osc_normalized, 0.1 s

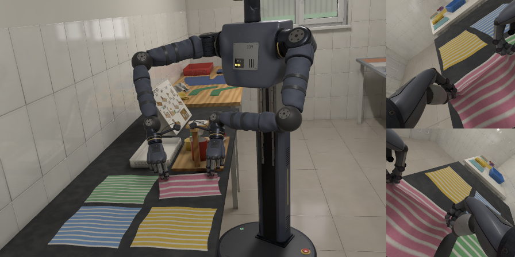R 526 -155 70, -6 7 -100, 72 69 1, 0, tips 16 47 121, 24 56 125, 6 54 123, -10 43 56, -22 42 51. L 411 -5 72, 5 -8 -100, -85 -53 -1, 0, tips 14 -42 125, 24 -52 126, 6 -52 126, -10 -42 56, -22 -42 51. Base. Camera 1483 842 706, -72 -62 -31, -63 77 -8

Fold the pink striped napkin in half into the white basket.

[0.000, 0.000, 0.000, 0.000, 0.000, 0.000, 1.00, 0.000, 0.000, 0.000, 0.000, 0.000, 0.000, 0.000, 0.000, 0.000, 0.000, 0.000, 0.000, 0.000, 0.000, 0.000, -0.003, 0.003, 0.001, 0.000, 0.000, 0.000, 1.00, 0.000, 0.000, 0.000, 0.000, 0.000, 0.000, 0.000, 0.000, 0.000, 0.000, 0.000, 0.000, 0.000, 0.000, 0.000, 0.000, 0.000, 0.000]
